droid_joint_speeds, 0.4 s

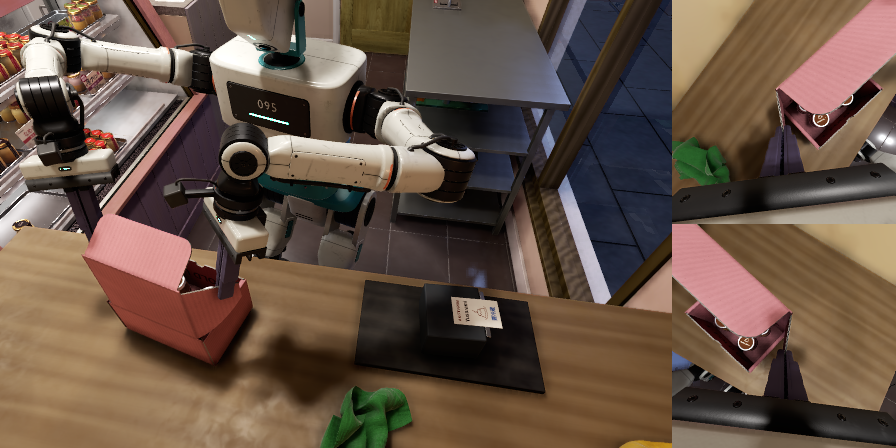R joints 117 37 -99 91 -76 80 17, 543 -139 200, 27 16 -95, 60 -80 3, 2. L joints 108 36 -87 93 -83 87 25, 535 132 200, 28 -15 -95, -54 -84 -3, 2. Torso joints 285. Base. Camera 811 452 767, -63 -27 -73, -40 91 1

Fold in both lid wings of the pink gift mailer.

[0.19, -0.22, -0.17, 0.39, -0.31, -0.08, 1.74, 1.00, 0.12, -0.25, -0.14, 0.30, -0.29, 0.05, 1.67, 1.00, 0.002, 0.000, 0.000, 0.000]
